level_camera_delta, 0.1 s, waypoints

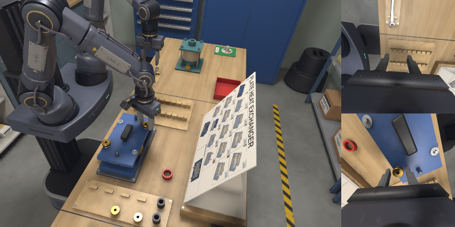R -69 651 651, 0 100 0, -79 0 62, 42. L -69 553 954, 0 100 0, 97 0 -24, 50. Base. Camera 756, 3 67 74, 100 -4 0

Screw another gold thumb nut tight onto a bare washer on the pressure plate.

R500485495500500500500 L500500500500501500500 B501501499
